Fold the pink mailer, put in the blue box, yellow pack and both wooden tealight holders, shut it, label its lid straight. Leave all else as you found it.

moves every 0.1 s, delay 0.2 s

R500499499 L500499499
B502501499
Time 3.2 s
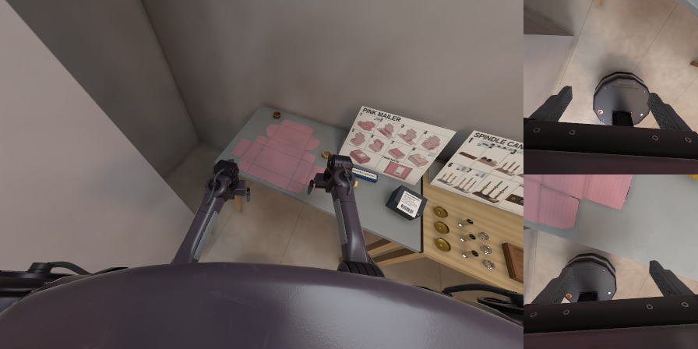C556 R569679345500600500600500495110e558622254 L470676336500600500600500495110e446624248

B507504495
B514508490
B521512485
B527516480
B533519476
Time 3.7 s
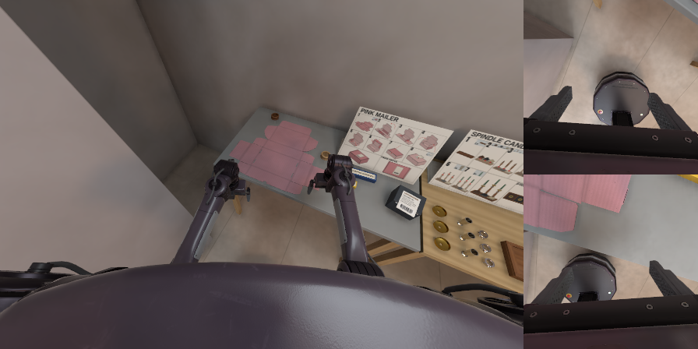C556 R568678346500600500600500495110e558622256 L470676337500600500600500495110e446624250

B538521473
B542524470
B546526467
B549527465
B550527464
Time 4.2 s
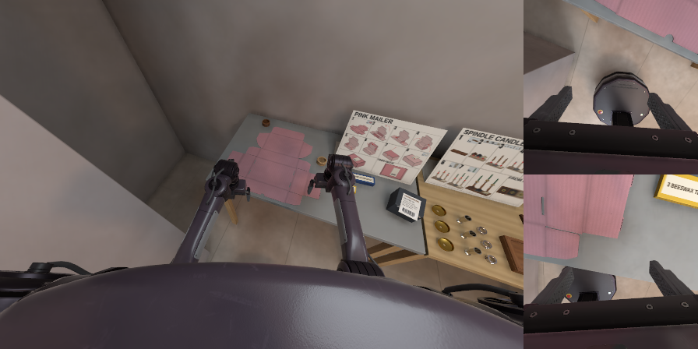C556 R569679345500600500600500495110e559622253 L470676337500600500600500495110e447624246

B551527464
B551528464
B550528464
B547526466
B544524468
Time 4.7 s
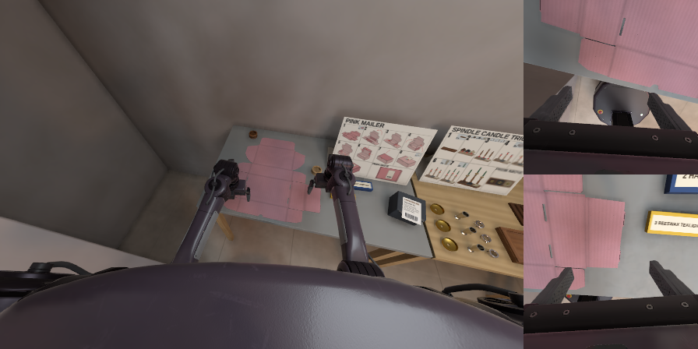C556 R569679345500600500600500495110e560622252 L470676336500600500600500495110e448624245

B540522471
B536520474
B530517478
B524514483
B517510488
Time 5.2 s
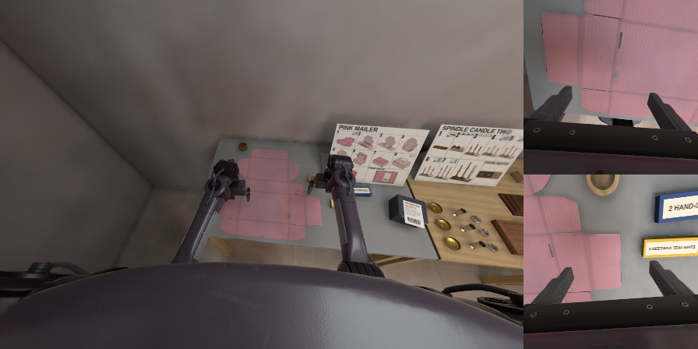C556 R569679344500600500600500495110e559622252 L470676336500600500600500495110e447624245

B511507492
hold
hold
hold
hold
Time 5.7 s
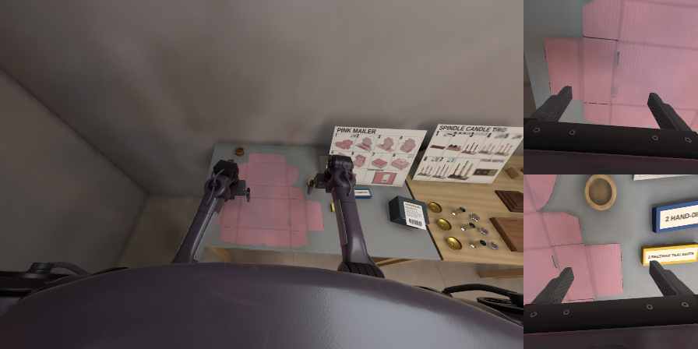C556 R569679344500600500600500495110e559622253 L470676335500600500600500495110e447624247

hold
R499500501
L499500500
hold
hold
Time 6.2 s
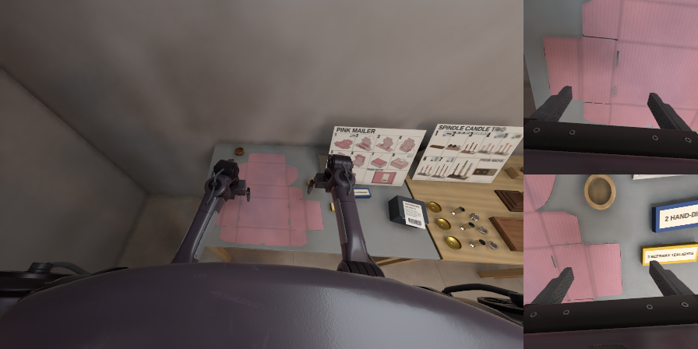C556 R569679345500600500600500495110e559622254 L470676336500600500600500495110e446624248

hold
L501498501501501500500
L503496506503502501500
L507492512505504501500
L512488518507506502500
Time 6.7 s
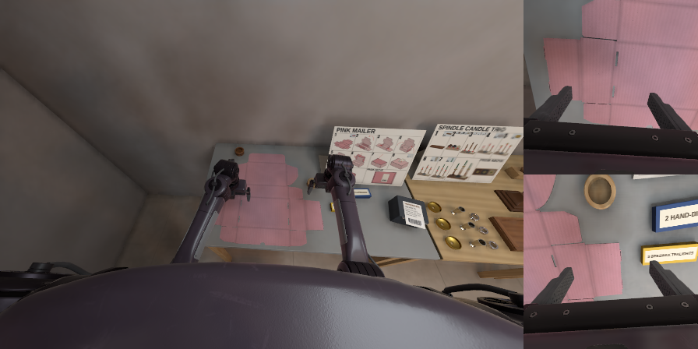C556 R569679345500600500600500495110e558622255 L471676337500600501600500494110e446624249

L517484524510508502500
L521480528513510502500
L525477529515511503500
L529475529516513504500
L532475528517516504500
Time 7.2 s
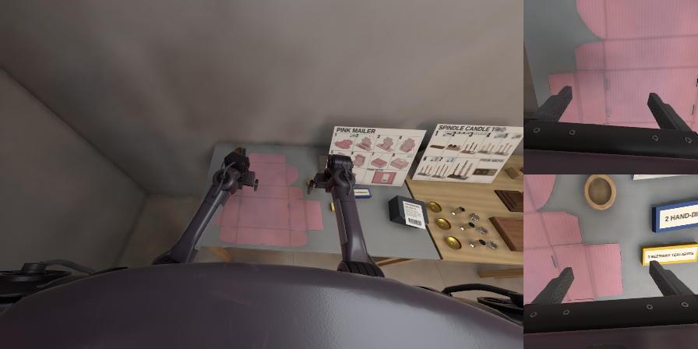C556 R569679345500600500600500495110e558622254 L478669348497599517598506481110e443623256

L534475526517517503500e486488530
L535477521517518504500e484485532
L534481516516520504500e484483531
L530487510514521505500e483481531
L524494505512521506500e482478530
